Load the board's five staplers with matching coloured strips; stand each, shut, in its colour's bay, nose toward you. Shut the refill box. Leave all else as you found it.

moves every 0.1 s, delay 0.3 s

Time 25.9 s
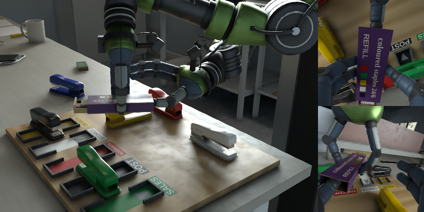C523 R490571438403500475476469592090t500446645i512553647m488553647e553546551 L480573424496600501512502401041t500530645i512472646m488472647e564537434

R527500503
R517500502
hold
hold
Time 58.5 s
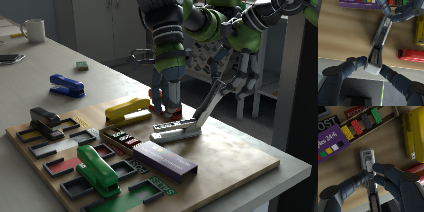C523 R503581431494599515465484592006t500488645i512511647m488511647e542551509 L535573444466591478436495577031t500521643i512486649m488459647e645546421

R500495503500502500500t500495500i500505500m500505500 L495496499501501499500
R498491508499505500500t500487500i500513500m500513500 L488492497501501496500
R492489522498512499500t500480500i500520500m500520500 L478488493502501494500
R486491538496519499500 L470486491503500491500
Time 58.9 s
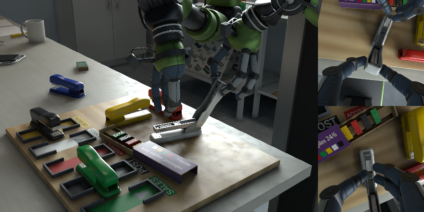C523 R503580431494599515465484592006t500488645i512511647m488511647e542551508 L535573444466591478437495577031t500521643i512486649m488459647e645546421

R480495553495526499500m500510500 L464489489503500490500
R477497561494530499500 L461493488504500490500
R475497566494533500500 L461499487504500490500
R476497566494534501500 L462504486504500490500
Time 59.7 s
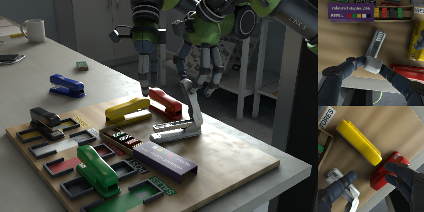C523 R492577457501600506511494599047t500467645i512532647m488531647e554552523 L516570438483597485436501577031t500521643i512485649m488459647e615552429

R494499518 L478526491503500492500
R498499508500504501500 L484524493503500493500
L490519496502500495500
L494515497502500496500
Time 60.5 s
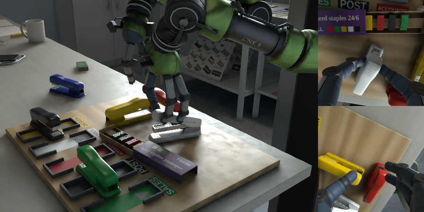C523 R485576475500600500541500591047t500467645i512532647m488531647e565550527 L501584432502600493437507577031t500520643i512484649m488459647e595550428

hold
hold
hold
hold
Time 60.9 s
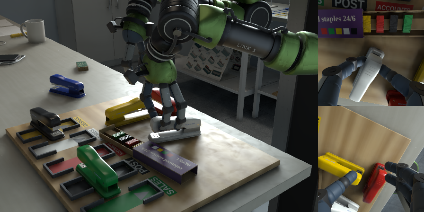C523 R485576475500600500541500591047t500467645i512532647m488531647e565550527 L500588431505600494437508577031t500520643i512484649m488459647e592549428

Lt500496499i500507498
Lt500499500i500501500
Lt500502500i500498500m500498500
Lt500503500i500497500m500497500
Lt500503500i500497499
L501500500m500501500
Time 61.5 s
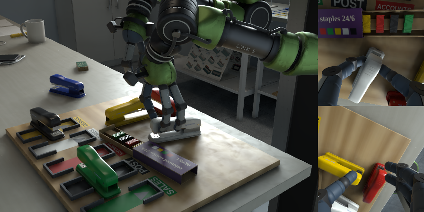C523 R486576475500600500541500591047t500467645i512532647m488531647e565550527 L500589431506600494437508577032t500520643i512484650m488459647e592549428

Lm500503500
Lm500505500
L501499500501502499500m500506500
L501499500502505497500m500507500
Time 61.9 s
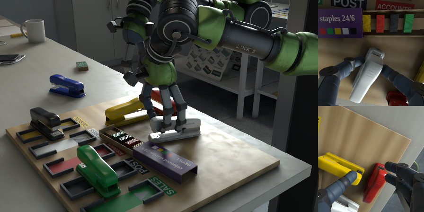C523 R486576475500600500541500591047t500467645i512532647m488531647e565550527 L500589431505600494437508578038t500524644i512481649m488457647e592549428

L500499500505509494500m500508500
L499499499507514490500m500508500
L499499499509517488500t500502500i500497499m500506500
L499499499509519486500t500503501i500491498
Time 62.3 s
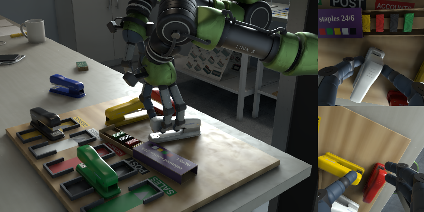C523 R486576475500600500541500591047t500467645i512532647m488531647e565550527 L500589431507600495439508579035t500524644i512480649m488463647e592549428

L500499500509518487500t500504502i500490499
L500498500507515489500i500493499
L500498500505510493500t500502501
L500498500503506496500t500501500
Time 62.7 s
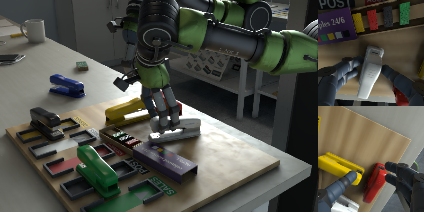C523 R485576475500600500541500591047t500467645i512532647m488531647e565550527 L500589431519598501455507589034t500526644i512478648m488470647e582546426

L501499500t500501500
hold
hold
Lt500496500i500505500m500504500
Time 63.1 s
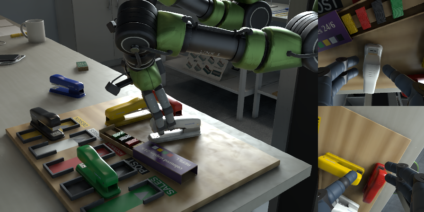C523 R485576475500600500541500591047t500467645i512532647m488531647e566550527 L500588431528596504468505594040t500529645i512471647m488471647e575543424

Lt500495500i500506500m500505500
Lm500505500
Lt500495500i500506500m500505500
Lt500495500i500506500m500505500
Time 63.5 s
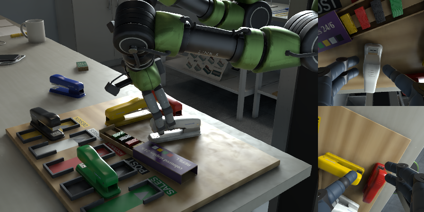C523 R486576475500600500541500591047t500467645i512532647m488531647e566550527 L500588431529595505469505595040t500529645i512472647m488472647e574543424

Li500506500m500505500
Lt500498500i500506500m500505500
Lt500501500i500501500m500505500
Li500501499m500505500
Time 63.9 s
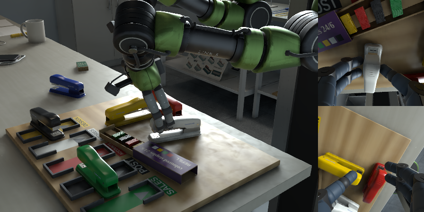C523 R485576475500600500541500591047t500467645i512532647m488531647e565550527 L500588431529595505469505595026t500522645i512480647m488478647e574543424

Lt500494499i500506498m500503499
Lt500485495i500512496m500508497
Lt500477491i500517494m500514494
R500499501 Lt500478490i500519493m500516493
R498499504 Lm500517493
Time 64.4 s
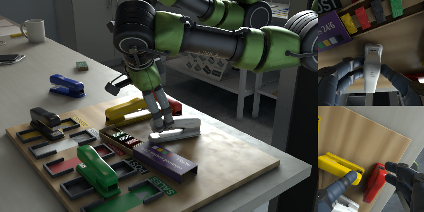C523 R486576475500600500541500591047t500467645i512532647m488531647e565550527 L500588431529595505469505595023t500522646i512482647m488482647e574543424

R494499509 L501498500t500479491
R489500517 L501492500500500502500
R484500522 L501483500500500505500
R485499522 L501468500500501511500
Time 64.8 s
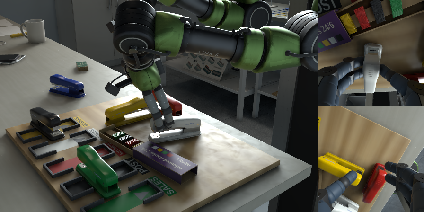C523 R485576475500600500541500591047t500467645i512532647m488531647e565550527 L500588431529595505469505595020t500519645i512482647m488482646e574543424

R488499518 L501456500500504516500
R494499511 L498454500500511523500
L494459500498519529500
L490471500496526532500
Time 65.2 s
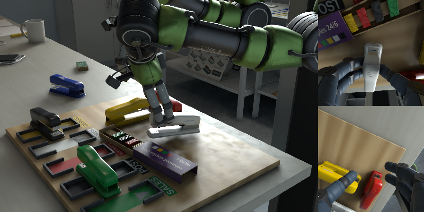C523 R481576481500600500541500591047t500467645i512532647m488531647e564550524 L500584431524597505469503595020t500519645i512482647m488482646e576544424

L487482500493530532500
L485491501489533530500
L483495501485534529500
L482497501480535526500
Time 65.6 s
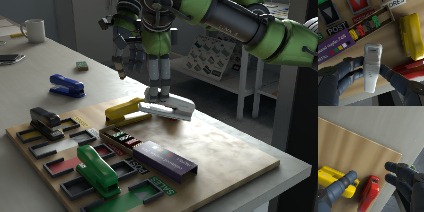C523 R479576484500600500541500591047t500467645i512532647m488531647e564550523 L497571431495600501486498599020t500519645i512482647m488482646e582546425

L480498501477535524500
L479499501473535520500
L478500501471534516500
L477501501468533513500
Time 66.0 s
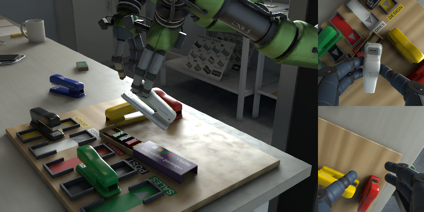C523 R479576484500600500541500591047t500467645i512532647m488531647e564550523 L491568431461592495523515596020t500519645i512482647m488482646e587548426

L476502501467532510500
L475504501466533505500
L475506501465533500500
L475507501464532497500
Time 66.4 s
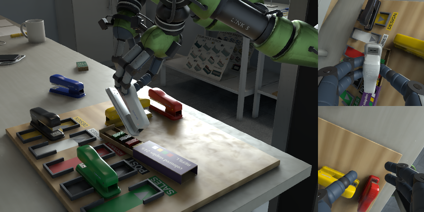C523 R479576484500600500541500591047t500467645i512532647m488531647e564550523 L482568431440579487550550571020t500519645i512482647m488482646e587548429

L476509500465532495500
L476509500467533491500
R501499500 L476510500470533486500
L477510500473534481500
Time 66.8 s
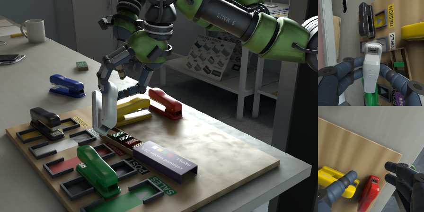C523 R479576484500600500541500591047t500467645i512532647m488531647e564550523 L473570431431570482566571524020t500519645i512482647m488482646e582546432

L477511499476534477500
L478511499480533473500
L479511499484533470500
L481510499488531469500
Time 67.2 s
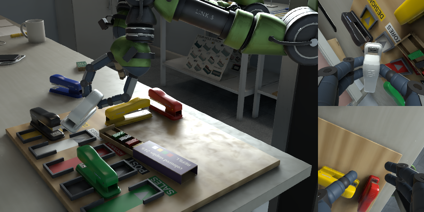C523 R479576484500600500541500591047t500467645i512532647m488531647e564550523 L465574431434573483575560472020t500519645i512482647m488482646e572542435

L483509499492528469500
L488507499495522474500
L492505500497515481500
L497503500498509489500
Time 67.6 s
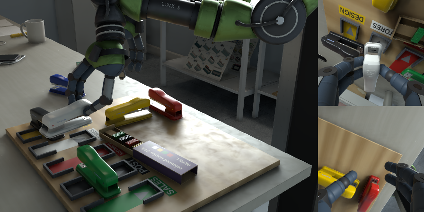C523 R479576484500600500541500591047t500467645i512532647m488531647e564550523 L458579430456589488571526434020t500519645i512482647m488482646e556531437

hold
hold
hold
hold
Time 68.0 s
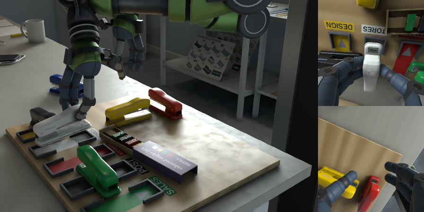C523 R478576484500600500541500591047t500467645i512532647m488531647e564550523 L454582430477597491559506420020t500519645i512482647m488482646e542518439

L502500499502500502500
L503502498505499504500
L504504497507499505500
L504506496507499505500
